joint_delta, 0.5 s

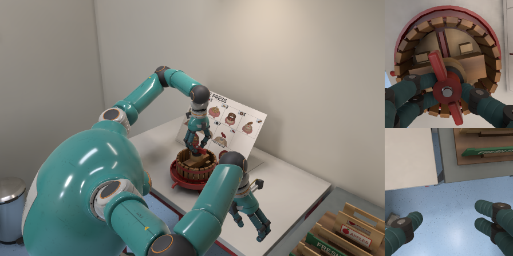R joints 144 104 -98 129 99 -86 115, 433 -321 178, 31 -6 -95, 45 -87 20, 59, tips 0 -39 145, 12 37 146, -12 38 146. L joints 126 72 -73 121 114 -94 -85, 400 149 164, 0 1 -100, 96 28 1, 20, tips 0 19 145, 12 -20 146, -12 -17 145. Torso joints 399. Base. Camera 81 -932 882, 23 84 -49, 97 -24 4

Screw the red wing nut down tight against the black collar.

R500500500500500500500501t500500500i500500500m500501500 L498502501503500501491507t500504500i500496500m500496500 B500500500
